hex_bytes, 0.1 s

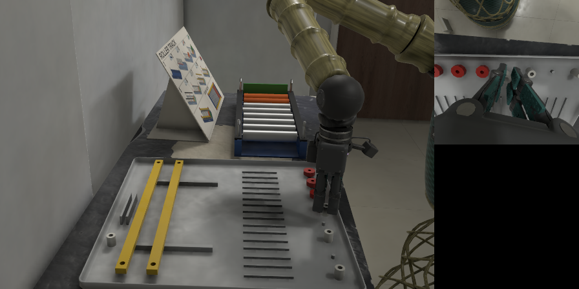R 232 514 849, -1 100 0, -31 0 -95, 12. Base. Camera 1335, 0 41 91, 100 -1 0

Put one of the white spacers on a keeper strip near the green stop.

7C4790704800800800FFF800800800
